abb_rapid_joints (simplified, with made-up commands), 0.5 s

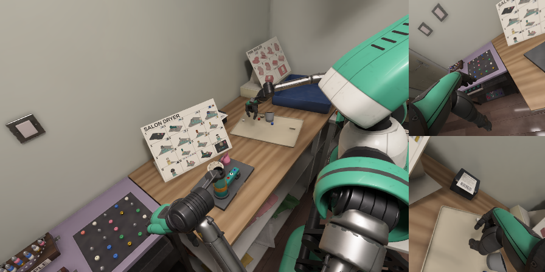R joints 106 77 -105 101 58 -56 59, 572 -418 100, 0 1 -100, 92 -38 0, 14, tips 15 26 124, 15 67 125, 6 44 74, -10 40 66, -21 40 59. L joints 22 61 29 118 67 -101 12, 445 429 278, 0 0 -100, -100 0 0, 96, tips 15 12 123, 21 -106 124, 4 -106 125, -13 -107 122, -28 -104 102. Torso joints 185. Base. Camera 164 602 799, 49 -64 -59, -84 -52 -15
T_ROB_R: MoveAbsJ [106.2,76.6,-105.2,100.6,58.1,-55.8,58.9], v10, fine, tool0;
T_ROB_R: g_MoveTo 13.9;
T_ROB_R: Set_thumb [15.2,26.2,124.4];
T_ROB_R: Set_index [15.5,66.6,125.3];
T_ROB_R: Set_middle [6.4,43.6,74.3];
T_ROB_R: Set_ring [-9.7,39.8,66.2];
T_ROB_R: Set_little [-21.1,39.5,59.5];
T_ROB_L: MoveAbsJ [21.9,61.4,29.4,117.9,67.2,-101.4,12.0], v10, fine, tool0;
T_ROB_L: g_MoveTo 96.0;
T_ROB_L: Set_thumb [15.0,12.0,123.1];
T_ROB_L: Set_index [21.1,-105.7,124.2];
T_ROB_L: Set_middle [4.0,-106.2,125.3];
T_ROB_L: Set_ring [-12.6,-106.9,121.5];
T_ROB_L: Set_little [-28.1,-104.4,102.2];
Set_torso [184.6];
Set_base [0.0,0.0,0.0];

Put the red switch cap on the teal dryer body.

T_ROB_R: MoveAbsJ [104.6,79.4,-109.3,86.3,66.2,-43.4,43.4], v300, fine, tool0;
T_ROB_R: g_MoveTo 14.1;
T_ROB_R: Set_thumb [15.1,25.6,124.3];
T_ROB_R: Set_index [15.2,67.1,125.2];
T_ROB_R: Set_middle [6.3,43.5,73.8];
T_ROB_R: Set_ring [-10.6,39.9,65.8];
T_ROB_R: Set_little [-20.8,39.5,59.5];
T_ROB_L: MoveAbsJ [22.0,61.4,29.4,117.8,67.3,-101.3,11.9], v10, fine, tool0;
Set_base [0.0,0.1,0.0];
